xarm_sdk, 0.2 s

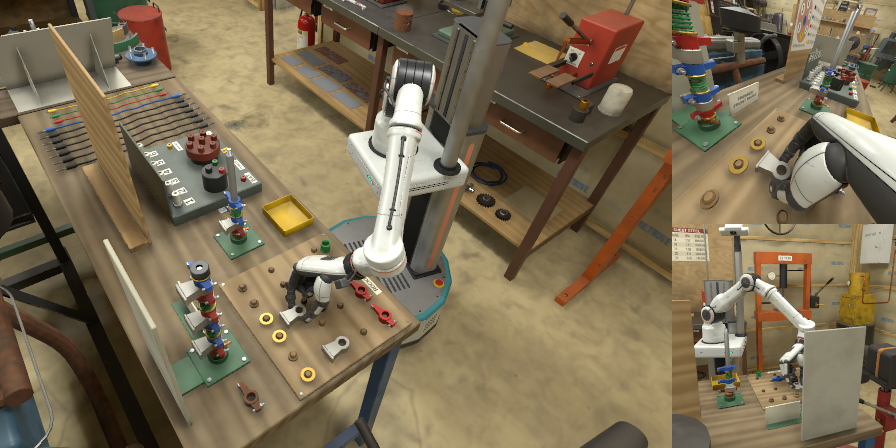R 542 489 24, 35 17 -92, 45 -89 0, 15, tips 21 41 177, 21 93 178, 9 62 105, -14 57 94, -31 56 84. Base. Camera 755 1105 983, -30 -64 -71, -93 35 8
arm.set_servo_cartesian([542.1, 489.0, 23.7, 179.8, -23.1, 26.7])
arm.set_gripper_position(97)
arm.move_thumb(21.1, 40.6, 176.9)
arm.move_index(21.4, 93.1, 178.5)
arm.move_middle(9.0, 61.7, 104.8)
arm.move_ring(-13.8, 57.1, 94.1)
arm.move_little(-30.6, 55.5, 84.3)
base.move(0.0, 0.0, 0.0)

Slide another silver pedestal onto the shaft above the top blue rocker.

arm.set_servo_cartesian([542.5, 489.0, 23.5, 179.8, -23.1, 26.7])
arm.set_gripper_position(3)
arm.move_thumb(22.1, 52.1, 173.8)
arm.move_index(22.9, 81.1, 175.4)
arm.move_middle(9.0, 61.7, 101.3)
arm.move_ring(-13.8, 57.1, 90.6)
arm.move_little(-29.6, 56.0, 81.3)
base.move(-0.1, 0.0, 0.0)
